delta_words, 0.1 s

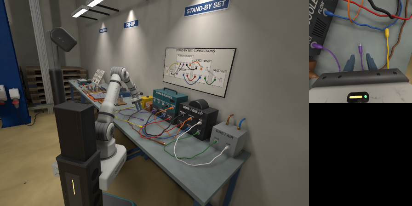R -110 506 1306, 37 91 -19, -47 0 -88, 35. Base. Camera 616, 2 31 95, 100 -7 0

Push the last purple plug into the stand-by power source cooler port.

R right 30 down 24 near 18 tipnear 2 cw 1 tipright 2 B500500500
